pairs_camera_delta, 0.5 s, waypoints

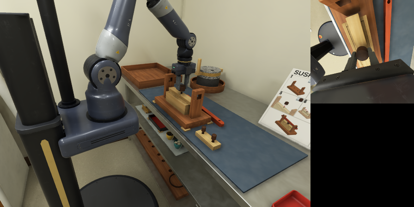R 136 -85 874, -2 89 45, 90 -19 40, 35. Base. Camera 471, 2 -89 -46

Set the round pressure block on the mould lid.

position x=+1 y=+7 z=+4 grip=-35 | base forward=+0 left=+0 turn_left=+0.0
